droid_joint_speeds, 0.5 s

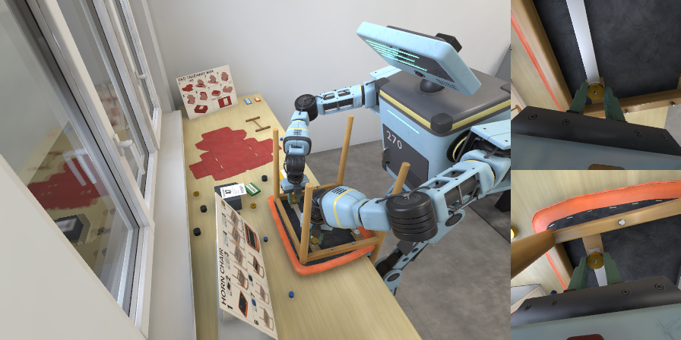R joints 95 25 -101 90 78 -74 157, 480 -104 73, 0 0 -100, -100 -2 0, 27. L joints 107 23 -119 92 88 -61 -44, 474 119 72, -1 0 -100, -92 40 1, 29. Torso joints 472. Base. Camera 778 720 945, -13 -77 -62, -98 21 -6

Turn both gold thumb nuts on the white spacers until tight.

[0.04, -0.01, -0.07, 0.00, 0.04, 0.06, -1.14, 0.65, -0.02, 0.00, 0.01, -0.02, 0.01, -0.01, 1.13, 0.60, 0.001, 0.000, 0.000, 0.000]
